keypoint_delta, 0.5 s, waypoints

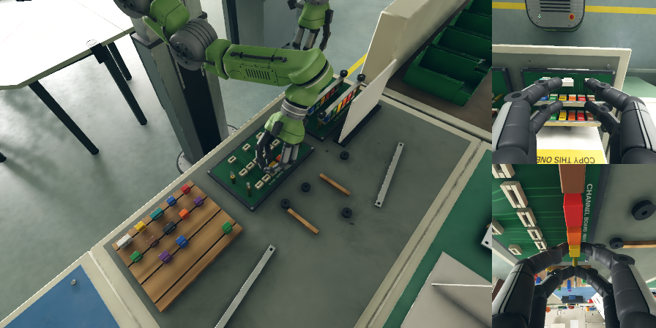R 20 570 384, -37 85 -38, 72 0 -69, 7, tips 19 -10 146, 18 13 146, -18 5 143, -18 -5 143. L 163 479 738, 0 100 0, 69 0 72, 32, tips 18 24 147, 18 -24 147, -18 -24 147, -18 24 147. Base. Camera 1492, -6 82 57, 100 7 0

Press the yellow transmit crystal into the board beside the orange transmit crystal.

R501498501495500505505499495t500496500i500504500m500503500r500497500 L500500501496500497502500503t500501500i500500499m500500499r500500499 B500500500
